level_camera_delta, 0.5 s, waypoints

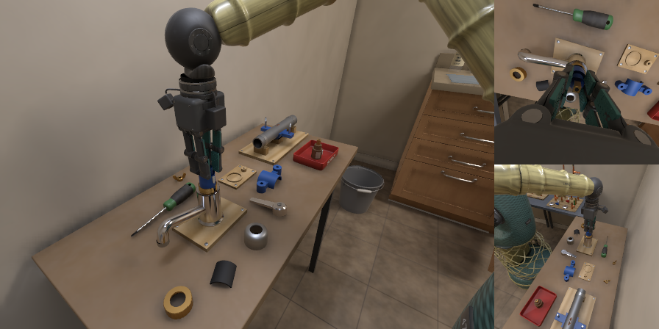R -86 257 425, -1 100 1, 59 0 81, 22. Camera 1199, 0 52 86, 100 0 0

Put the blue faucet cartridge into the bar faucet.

R500514500500500500479
